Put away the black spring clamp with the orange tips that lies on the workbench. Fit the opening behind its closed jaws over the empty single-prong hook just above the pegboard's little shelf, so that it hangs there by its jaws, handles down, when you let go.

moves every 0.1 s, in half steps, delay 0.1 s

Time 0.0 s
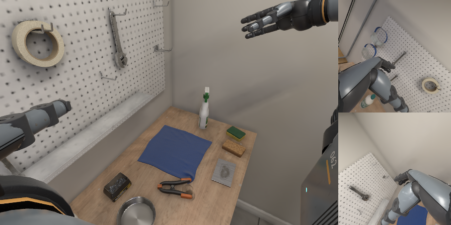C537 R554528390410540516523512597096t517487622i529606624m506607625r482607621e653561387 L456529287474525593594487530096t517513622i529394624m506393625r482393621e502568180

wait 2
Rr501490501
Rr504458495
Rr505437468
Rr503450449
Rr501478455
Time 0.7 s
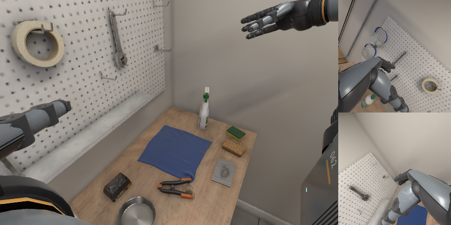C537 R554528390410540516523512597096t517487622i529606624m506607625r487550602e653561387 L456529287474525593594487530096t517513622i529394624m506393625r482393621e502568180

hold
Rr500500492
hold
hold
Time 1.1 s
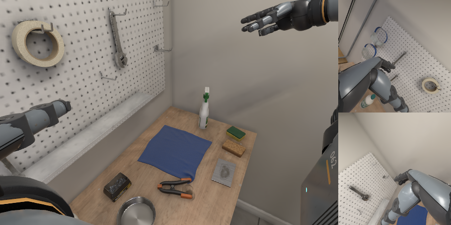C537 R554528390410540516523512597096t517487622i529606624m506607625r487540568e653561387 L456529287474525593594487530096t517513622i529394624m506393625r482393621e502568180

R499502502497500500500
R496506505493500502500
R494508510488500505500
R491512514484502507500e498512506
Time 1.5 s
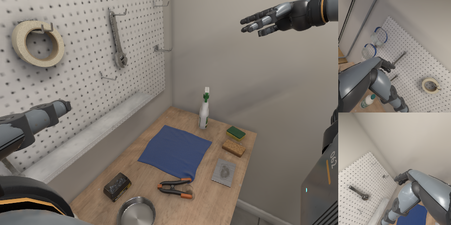C537 R553529390410540515523516596096t517487622i529606624m506607625r487540567e653562387 L456529287474525593594487530096t517513622i529394624m506393625r482393621e502568180

R489516517479502509500e492512506
R485520521474502509500e495514506
R482526524470502511500e496518505
R481530526466504513500e496524507
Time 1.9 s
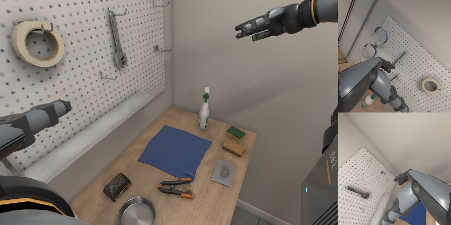C537 R550532394407536510522533592096t517487622i529606624m506607625r487540567e652565388 L456529287474525593594487530096t517513622i529394624m506393625r482393621e502568180

R478534526460504513500e492524509
R474540528456506515500e492524509
R470546530453506516500e488530508
R467552530449508515500e487530510
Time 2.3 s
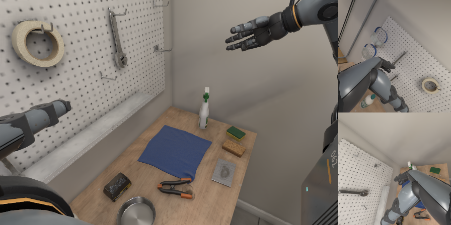C537 R544541400403526503520566573096t517487622i529606623m506607625r487540567e650570390 L456529287474525593594487530096t517513622i529394624m506393625r482393621e502568180

R463558529443510515500e483534511
R460564526440512512500e481536513
R456570521439512511500e477534512
R453578516437512510500e473536511
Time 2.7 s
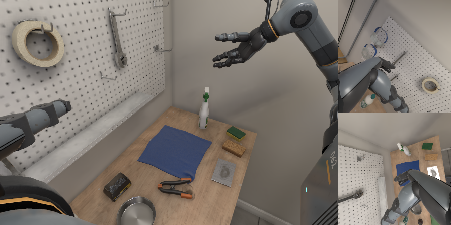C537 R536553406402518501517590541096t517487622i529606623m506607625r487540567e645577392 L456529287474525593594487530096t517513622i529394624m506393625r482393621e502568180

R450584510434514507500e470536511
R448588503432516503500e470534511
R444592495433516499500e467534511
R443598487433516496500e463534510
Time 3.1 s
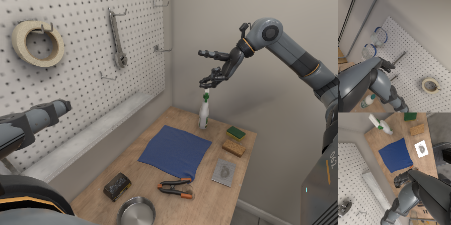C537 R525571407401515505514599491096t517487622i529606623m506607625r487540567e639585395 L456529287473525593594487530096t517513622i529394624m506393625r482393621e502568180

R443602478434516492500e464536509
R445606469435518487500
R447604464439518483500
R449608458441518480500e460524508
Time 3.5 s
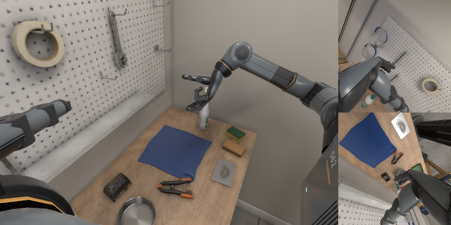C537 R512594402404525508516581444096t517487622i529606623m506607625r487540567e630592397 L456529287473525593594487530096t517513622i529394624m506393625r482393621e502568180

R453610453444518477500e460522508
R462612452449518473500e461518506
R470610452456518471500e464516506
R477608452462520471500e465512505
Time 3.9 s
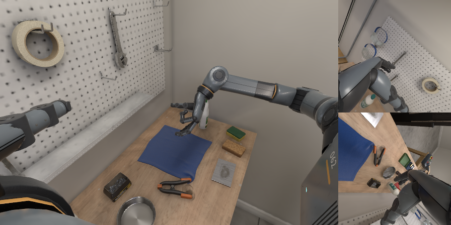C537 R503618392411546507518548414096t517487622i529606623m506607625r487540567e622596399 L456529287473525593594487530096t517513622i529394624m506393625r482393621e502568180

R484606453466520469500e468510504
R490602453469518469500e468508504
R497598453473518470500e469508503
R503590459478516471500e472506503
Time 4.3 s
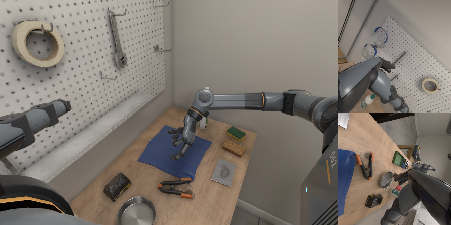C537 R500642382425566505513521403096t517487622i529606623m506607625r487540567e615598399 L456529287474525593594487530096t517513622i529394624m506393625r482393621e502568180

R508584462482516472500e475504502
R513576466485514472500e475504502
R516568472488512474500e477502502
R515562476490512478500e480502502
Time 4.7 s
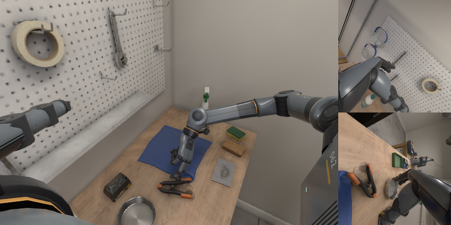C537 R502660373442581502505506400096t517487622i529606623m506607625r487540567e609599400 L456529287474525593594487530096t517513622i529394624m506393625r482393621e502568180

R515554479493512481500e483500502
R514542483496510483500e486500501
R515534489496506486500e490500499
R511526491498506490500e492500501
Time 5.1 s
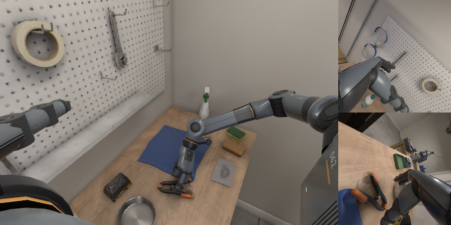C537 R506671369454589502497501400096t517487622i529606623m506607625r487540567e606599400 L456529287474525593594487530096t517513622i529394624m506393625r482393621e502568180

R508518494498504493500e494500501
R505510497
hold
hold
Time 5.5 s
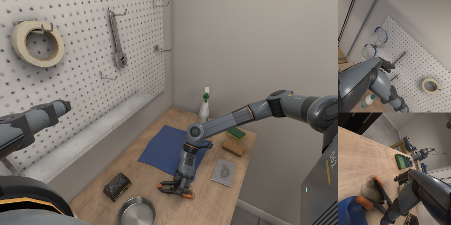C537 R507675368458591502495500400096t517487622i529606623m506607625r487540567e605599400 L456529287474525593594487530096t517513622i529394624m506393625r482393621e502568180

R499502502t500501500
R490516502t500506502i499494501m500494500
R482530500t500511502i499489501m500488500
R477538499t500507502i499493501m500488500
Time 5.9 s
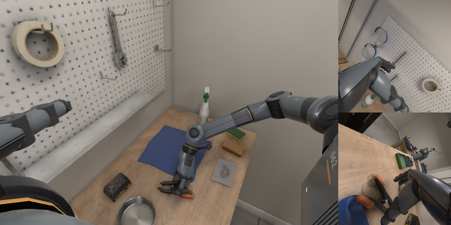C537 R505678368458591502495500400091t517493624i528599625m506601625r487540567e603602399 L456529287474525593594487530096t517513622i529394624m506393625r482393621e502568180

R479542500t500504500i500495500m500495500
R482540500t500503499i500497500m500497500
R486536501
R489530501t500499500i500500499m500499500
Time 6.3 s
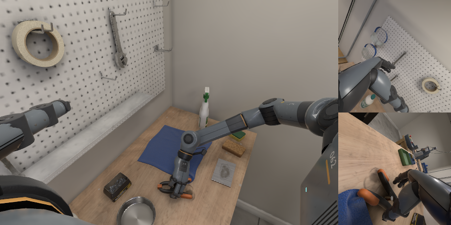C537 R501687368458591502495500400078t517499624i528594625m506594625r487540567e598607396 L456529287474525593594487530096t517513622i529394624m506393625r482393621e502568180

R490526499t500505501i500497500m500497500r500500499
R494516501t500502500i500500501m500499500r500501500
R499506502501498498500i500500501m500501500r500500501
Rm500501500r500500501
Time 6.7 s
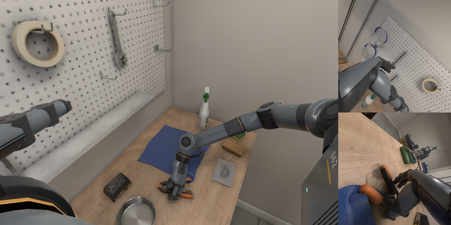C537 R500690368458591501496499400076t517501624i528593625m506593625r487541567e595609394 L456529287474525593594487530096t517513622i529394624m506393625r482393621e502568180

R500508500503500500500m500501500
Ri500500499
hold
Rt500503500i500499500m500497500
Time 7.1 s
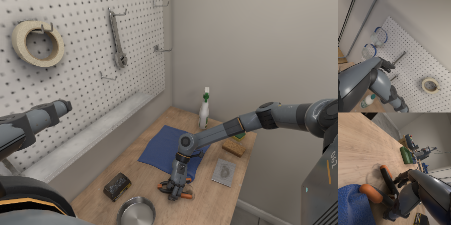C537 R500690368458591501496499400077t517501624i528594624m506593625r487540567e595609394 L456529287474525593594487530096t517513622i529394624m506393625r482393621e502568180

R502504501t500505500i499493500m500495500
R502500501t500505500m500495500
Rt500505500m500495500
Rt500505500i499493500m500495500
Rt500505500i499493500m500495500
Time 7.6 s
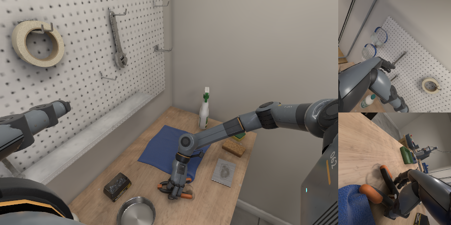C537 R500690368458591501496500400065t517506624i527589624m506587625r487540567e596609394 L456529287474525593594487530096t517513622i529394624m506393625r482393621e502568180

Rt500499500m500495500
Ri499494500m500495500 L500500500
Ri499494500m500495500
Rt500499500m500495500
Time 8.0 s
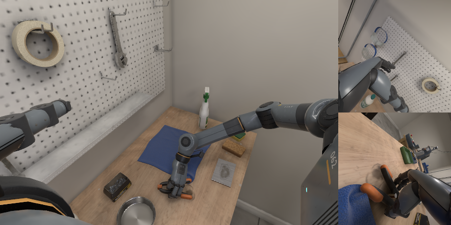C537 R500690368458591502496500400058t517507624i527582624m506581625r487540567e596609394 L456529287474525593594487530096t517513622i529394624m506393625r482393621e502568180

Ri499495500m500495500
Ri500500501m500495500
Rt500502500m500499500
Rt500514500i500495500m500496499r500500498
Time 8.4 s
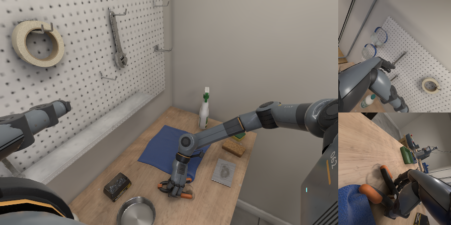C537 R500689368458591502496500400056t517505624i527579625m506576625r487540567e596609394 L456529287474525593594487530096t517513622i529394624m506393625r482393621e502568180

Rt501527497i499489498m500490497r500500497
Rt502533495i499484497m500485495r500500497
Ri499484497m500484495r500500497
R500498500t502533494i499482497m500482495r500500497
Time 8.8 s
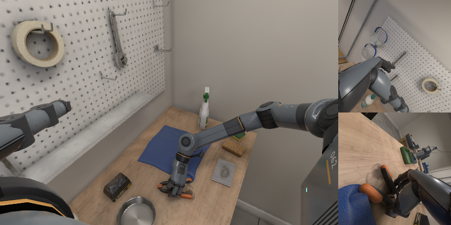C537 R500689368458591502496500400052t517509624i526579625m506576625r487540564e596609394 L456529287474525593594487530096t517513622i529394624m506393625r482393621e502568180

R500482500r500500497
R500460500r500500497
R497434500
R494416501502502504500t503534493m500484495r500501497
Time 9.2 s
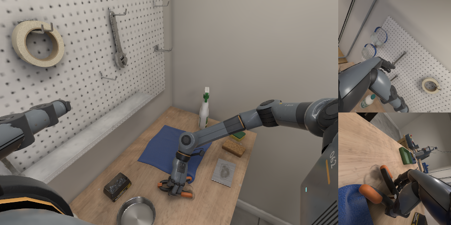C537 R500684369458591502496500400051t516509624i526577625m506575625r487540560e597605397 L456529287474525593594487530096t517513622i529394624m506393625r482393621e502568180

R488406505503506513500
R484400510505508522500
R476398514507510529500t504534494r500501498
R472400515509510533500
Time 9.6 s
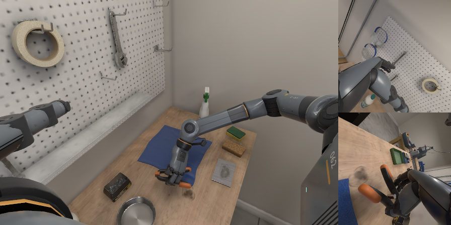C537 R497663370448585507491503400051t516509624i526578625m506575625r487541558e604596402 L456529287474525593594487530096t517513622i529394624m506393625r482393621e502568180

R470402517510512535500
R469402516510512535500
R467402514510512535500
R467402517509514536500
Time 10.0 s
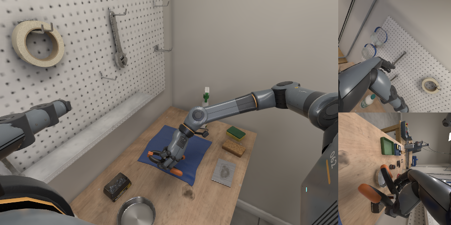C537 R489641374429568519481507402051t516509624i526578625m506575625r486542556e610590403 L456529287474525593594487530096t517513622i529394624m506393625r482393621e502568180

R467402517510514537500
R467404517512512536500
R467404517512512536500
R467404517509512536500
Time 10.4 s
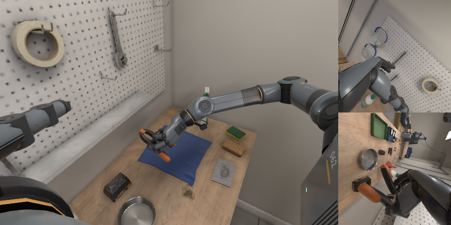C537 R482619379417546531469508405051t517509624i526578625m506575625r486542556e612586404 L456529287474525593594487530096t517513622i529394624m506393625r482393621e502568180

R466402516509512536500
R466402516512512536500
R466406516512512536500
R467408514510512535500
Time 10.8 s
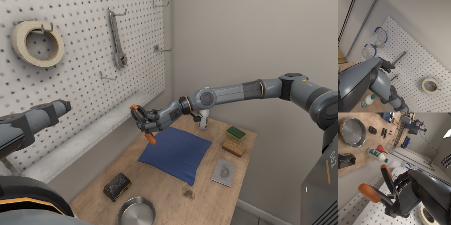C537 R474597383411519542458505409051t517509624i526578625m506575625r486542556e610582405 L456529287474525593594487530096t517513622i529394624m506393625r482393621e502568180

R471420512508512530500e476416514
R476432514508510525500e474422509
R483450511506506518500e482464503
R489468507504504511500
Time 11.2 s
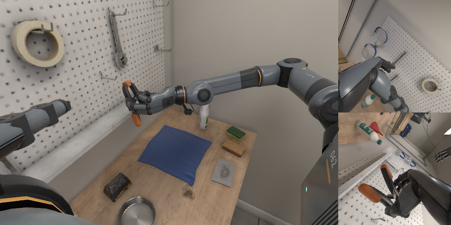C537 R468580386413498550450501413051t517509624i526578625m506575625r486542556e605569407 L456529287473525593594487530096t517513622i529394624m506393625r482393621e502568180

R495482503502504507500
hold
hold
hold
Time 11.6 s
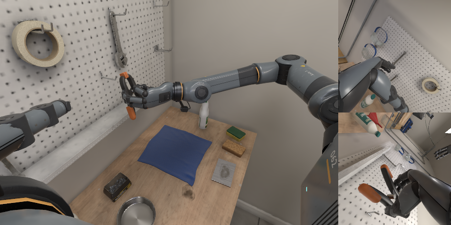C537 R467577387414494551449500414051t517509624i526578625m506575625r486542556e604568407 L456529287474525593594487530096t517513622i529394624m506393625r482393621e502568180

hold
hold
R490498515502498501500
R479498532503498500500
R473502545504500498500
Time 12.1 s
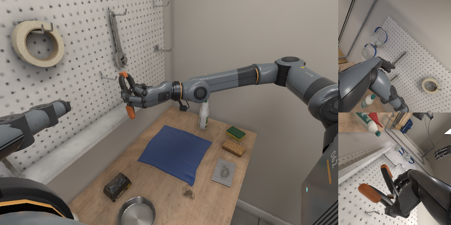C537 R464577390414493551449501414051t517509624i526578625m506575625r486542556e603571407 L456529287474525593594487530096t517513622i529394624m506393625r482393621e502568180

R472502549506500499500
R473500545
R475502533503500500500
R476506522t505534494r500501500
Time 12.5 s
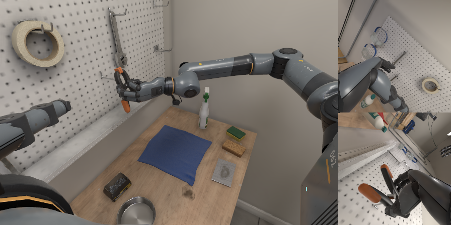C537 R458577399414491551449504414051t517509624i526578625m506575625r486542556e597561407 L456529287473525593594487530096t517513622i529394624m506393625r482393621e502568180

R477508518
R477510515
R477510515
R476510514
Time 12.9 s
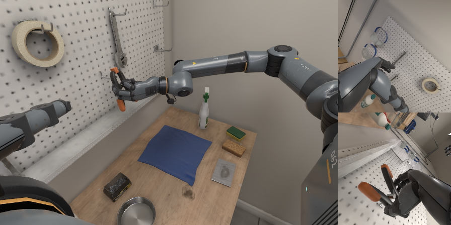C537 R453579403414491551449504414051t519509624i526578625m506574624r486543556e592560407 L456529287473525593594487530096t517513622i529394624m506393625r482393621e502568180

R476510514502500501500t502534494
R477512512505500507500
R480516512507500511500
R481516513505500512500
